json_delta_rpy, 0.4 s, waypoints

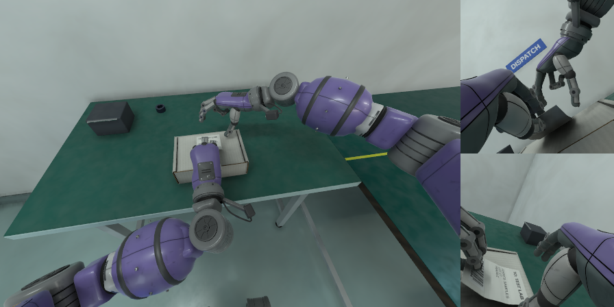R 576 -28 115, 4 47 -88, 45 78 43, 72, tips 15 3 125, 24 90 125, 6 90 125, -10 40 66. L 485 -1 103, 82 4 -57, -57 0 -82, 0, tips 15 -43 124, 24 -54 125, 7 -54 125, -10 -43 55. Base. Camera 177 -12 458, 63 -10 -77, -16 -99 0

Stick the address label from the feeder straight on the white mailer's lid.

{"right": {"position": {"x": 0.2, "y": -0.4, "z": 0.3}, "rotation": {"roll": 0.0, "pitch": -0.1, "yaw": 0.0}, "thumb": {"thumb_x": 0.3, "thumb_y": 0.5, "thumb_z": -0.5}, "index": {"index_x": 0.0, "index_y": 0.2, "index_z": 0.0}, "middle": {"middle_x": 0.0, "middle_y": 0.2, "middle_z": 0.0}, "ring": {"ring_x": 0.0, "ring_y": 0.1, "ring_z": -0.5}}, "left": {"position": {"x": -3.8, "y": -0.5, "z": -19.1}, "rotation": {"roll": 0.0, "pitch": 0.1, "yaw": 0.0}, "thumb": {"thumb_x": -0.2, "thumb_y": -7.7, "thumb_z": -2.7}, "index": {"index_x": -0.9, "index_y": 4.3, "index_z": -1.2}, "middle": {"middle_x": -0.6, "middle_y": 4.2, "middle_z": -2.1}, "ring": {"ring_x": 0.0, "ring_y": 0.2, "ring_z": 0.4}}}
